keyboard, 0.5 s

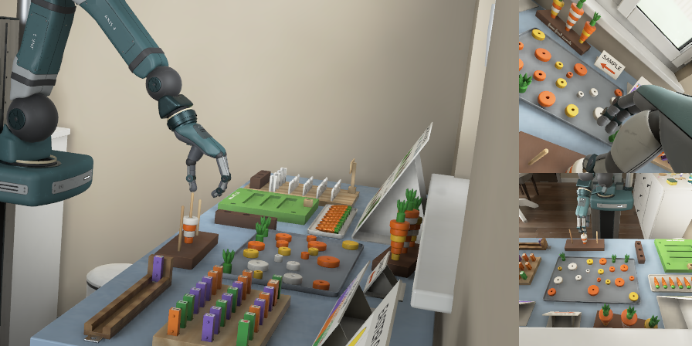R -78 373 1792, 0 100 1, 89 0 -46, 42, tips 15 18 124, 24 75 125, 7 75 125. Base. Camera 515, 2 18 98, 100 -10 0

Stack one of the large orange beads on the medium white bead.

> d83 f46 w42 i3 q4 l2
